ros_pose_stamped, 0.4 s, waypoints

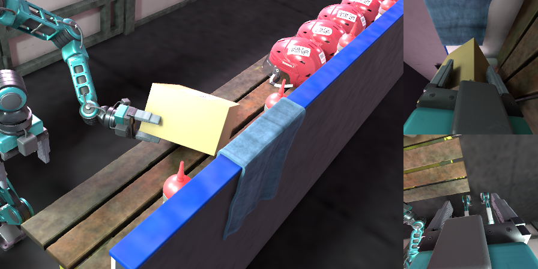R 499 4 845, 0 0 -100, 0 -100 0, 94. L 510 436 696, 91 41 2, -4 16 -99, 79. Camera 1118 -333 1577, -38 64 -67, 78 60 14
right_pose: {position: {x: 0.4990, y: 0.0044, z: 0.8452}, orientation: {x: 1.000, y: 0.000, z: 0.000, w: 0.000}}
right_gripper: {position: 0.0940}
left_pose: {position: {x: 0.5101, y: 0.4363, z: 0.6960}, orientation: {x: -0.552, y: 0.427, z: -0.339, w: 0.630}}
left_gripper: {position: 0.0787}

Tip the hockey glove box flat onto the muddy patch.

right_pose: {position: {x: 0.4989, y: 0.0043, z: 0.8452}, orientation: {x: 1.000, y: 0.000, z: 0.000, w: 0.000}}
left_pose: {position: {x: 0.5210, y: 0.3959, z: 0.6290}, orientation: {x: -0.489, y: 0.507, z: -0.294, w: 0.646}}
left_gripper: {position: 0.0780}
